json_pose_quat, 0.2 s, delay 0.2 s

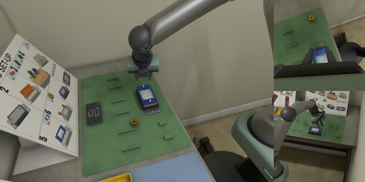R 454 -292 80, -11 -38 -92, -97 26 0, 40. Camera 596 238 498, -15 -73 -67, -97 26 -6
{"arm": {"position": [0.454, -0.292, 0.080], "rotation": [0.162, 0.596, -0.776, 0.122], "gripper": 0.040}}

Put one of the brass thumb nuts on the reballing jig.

{"arm": {"position": [0.445, -0.386, 0.080], "rotation": [0.071, 0.396, -0.915, 0.033], "gripper": 0.034}}
